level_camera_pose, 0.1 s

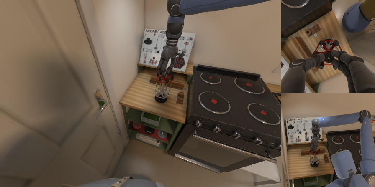R 164 402 587, 0 100 -1, -79 -1 -61, 18, tips 0 -21 176, 15 17 178, -15 20 178. Base. Camera 655, 0 71 70, 100 0 0
R541600397500600499421499439018t500500500i500500500m500500500 B500500500

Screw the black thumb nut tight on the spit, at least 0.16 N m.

R541601397500600499403500477003t500517493i500483493m500482494
